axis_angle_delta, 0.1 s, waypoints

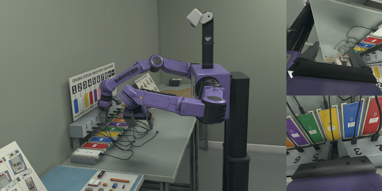R 660 -44 148, 20 -5 -98, 21 98 -1, 26. L 397 330 240, -12 -56 -82, 98 -21 0, 94. Base. Camera 261 1574 691, 9 -97 -24, -100 -8 -5

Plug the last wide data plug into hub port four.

right position: -0.3 0.1 -0.1; rotation: 0.69 -0.70 -0.18 0.2
left position: 0.0 0.0 0.0
base: 0.0 0.0 0.0
